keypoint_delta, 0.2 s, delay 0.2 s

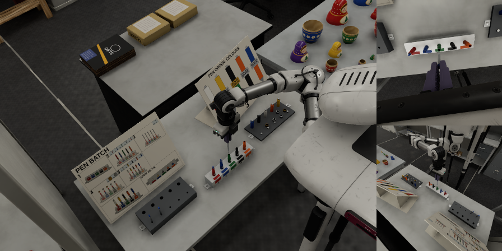R 15 1146 862, 0 100 0, 69 -1 73, 5. Base. Camera 1362, -10 77 63, 99 13 0

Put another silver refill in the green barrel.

R500512500503500503497500496 B500500500
